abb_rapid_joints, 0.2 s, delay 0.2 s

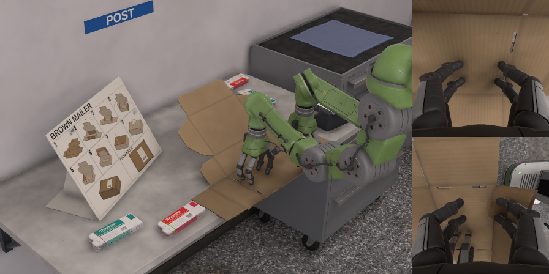R joints -15 -5 57 59 126 139 -38, 511 -83 60, 4 -1 -100, -100 1 -4, 58, tips 18 -37 146, 18 36 146, -18 35 146, -18 -37 146. L joints -15 16 33 54 135 128 59, 570 70 18, 1 -1 -100, 0 100 0, 61, tips 19 38 147, 18 -39 147, -18 -38 147, -18 37 147. Torso joints 746. Base. Camera -488 1392 1161, 60 -62 -51, -72 -70 0
T_ROB_R: MoveAbsJ [-15.3,-5.4,57.1,58.7,126.0,138.9,-37.7], vmax, fine, tool0;
T_ROB_R: g_MoveTo 57.6;
T_ROB_R: Set_thumb [18.3,-37.1,146.3];
T_ROB_R: Set_index [18.4,36.5,146.3];
T_ROB_R: Set_middle [-18.4,34.8,146.4];
T_ROB_R: Set_ring [-18.4,-36.6,146.3];
T_ROB_L: MoveAbsJ [-14.6,16.4,32.5,53.8,134.6,127.7,59.0], vmax, fine, tool0;
T_ROB_L: g_MoveTo 61.4;
T_ROB_L: Set_thumb [19.0,38.3,146.6];
T_ROB_L: Set_index [18.4,-39.1,146.6];
T_ROB_L: Set_middle [-18.4,-38.2,146.7];
T_ROB_L: Set_ring [-18.4,36.8,146.5];
Set_torso [746.2];
Set_base [0.0,0.0,0.0];

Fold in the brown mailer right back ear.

T_ROB_R: MoveAbsJ [-8.3,-7.9,57.3,65.3,129.5,132.4,-40.5], vmax, fine, tool0;
T_ROB_R: g_MoveTo 57.5;
T_ROB_R: Set_thumb [18.3,-37.1,146.4];
T_ROB_R: Set_index [18.4,36.8,146.3];
T_ROB_R: Set_middle [-18.4,36.7,146.4];
T_ROB_R: Set_ring [-18.4,-36.9,146.4];
T_ROB_L: MoveAbsJ [-14.6,16.6,31.5,53.5,135.3,126.7,59.6], vmax, fine, tool0;
T_ROB_L: g_MoveTo 64.8;
T_ROB_L: Set_thumb [18.6,37.8,146.9];
T_ROB_L: Set_index [18.4,-42.8,147.5];
T_ROB_L: Set_middle [-18.4,-38.5,147.1];
T_ROB_L: Set_ring [-18.4,36.7,147.6];
